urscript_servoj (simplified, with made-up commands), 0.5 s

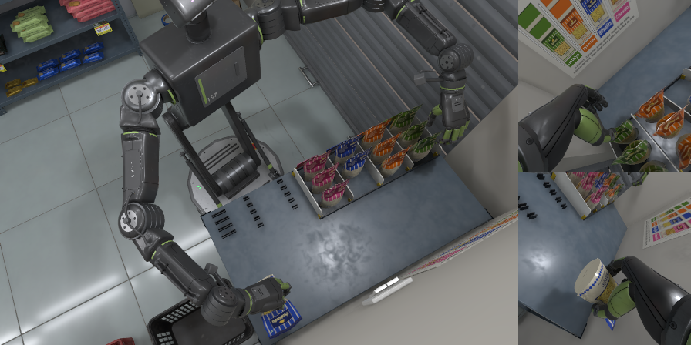R joints 72 39 -57 55 98 -75 -80, 628 -274 135, 26 -4 -96, 13 99 0, 60, tips 15 10 124, 24 85 125, 6 85 125, -10 41 63, -22 40 56. L joints 106 62 -109 71 113 -53 -18, 584 403 203, -2 -6 -100, -92 38 0, 45, tips 15 -17 124, 21 -77 125, 4 -77 125, -13 -77 121, -28 -80 109. Torso joints 465. Base. Camera 686 -301 1170, -32 21 -92, 64 77 -4
right: servoj([1.2510, 0.6856, -0.9994, 0.9673, 1.7115, -1.3008, -1.3892])
right: rq_move(95)
right: set_thumb([0.015, 0.010, 0.124])
right: set_index([0.024, 0.085, 0.125])
right: set_middle([0.006, 0.085, 0.125])
right: set_ring([-0.010, 0.041, 0.063])
right: set_little([-0.022, 0.040, 0.056])
left: servoj([1.8562, 1.0744, -1.9054, 1.2406, 1.9739, -0.9272, -0.3213])
left: rq_move(134)
left: set_thumb([0.015, -0.017, 0.124])
left: set_index([0.021, -0.077, 0.125])
left: set_middle([0.004, -0.077, 0.125])
left: set_ring([-0.013, -0.077, 0.121])
left: set_little([-0.028, -0.080, 0.109])
set_torso([0.465])
set_base([0.000, 0.000, 0.0000])

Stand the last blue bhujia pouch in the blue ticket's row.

right: servoj([1.1679, 0.7565, -0.9372, 1.4836, 1.5587, -0.9969, -1.3755])
right: rq_move(101)
right: set_thumb([0.015, 0.011, 0.124])
right: set_index([0.024, 0.084, 0.125])
right: set_ring([-0.010, 0.041, 0.064])
right: set_little([-0.021, 0.039, 0.058])
left: servoj([2.0330, 0.8154, -2.0017, 1.3836, 1.7110, -0.9924, 0.4272])
left: set_thumb([0.015, -0.016, 0.124])
set_base([0.000, 0.000, 0.0002])
